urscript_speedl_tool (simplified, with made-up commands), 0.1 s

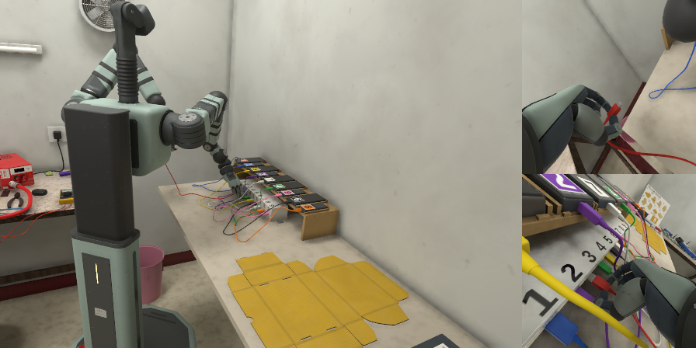R -53 623 1439, 25 96 11, 46 -2 -89, 5, tips 15 26 91, 16 50 92, 5 38 54, -8 36 47. L -366 445 1480, 12 99 1, 10 0 -100, 2, tips 15 -28 90, 16 -48 92, 5 -38 52, -9 -36 47. Base. Camera 647, 3 33 94, 100 -8 0

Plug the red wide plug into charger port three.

right: speedl(in_tool([0.003, 0.004, 0.000, 0.00, 0.00, 0.00]), a=5)
right: rq_move(255)
right: set_thumb([0.000, 0.000, 0.000])
right: set_index([0.000, 0.000, 0.000])
right: set_middle([0.000, 0.000, 0.000])
right: set_ring([0.000, 0.000, 0.000])
left: speedl(in_tool([0.000, 0.000, 0.000, 0.00, 0.00, 0.00]), a=5)
left: rq_move(255)
left: set_thumb([0.000, 0.000, 0.000])
left: set_index([0.000, 0.000, 0.000])
left: set_middle([0.000, 0.000, 0.000])
left: set_ring([0.000, 0.000, 0.000])
set_base([0.000, 0.000, 0.00])
